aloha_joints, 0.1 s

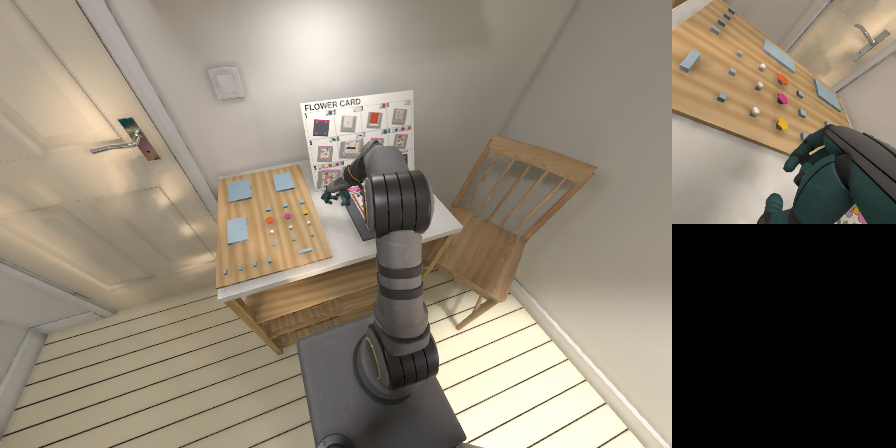R joints 3 26 -17 92 47 64 -100, 513 -30 49, -2 -4 -100, 49 87 -4, 16, tips 14 19 90, 14 59 91, 6 37 62. Torso joints 430. Base. Head -18 50. Camera 13 135 578, 61 -20 -77, -31 -95 0
[0.046, 0.452, -0.299, 1.611, 0.821, 1.114, -1.747, 0.20, 0.014, 0.019, 0.090, 0.014, 0.059, 0.091, 0.006, 0.037, 0.062, 0.430, 0.000, 0.000, 0.000, -0.313, 0.873]

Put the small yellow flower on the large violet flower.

[-0.049, 0.464, -0.242, 1.599, 0.847, 1.018, -1.650, 0.21, 0.014, 0.019, 0.091, 0.013, 0.060, 0.092, 0.006, 0.037, 0.062, 0.430, 0.000, 0.000, 0.000, -0.311, 0.873]
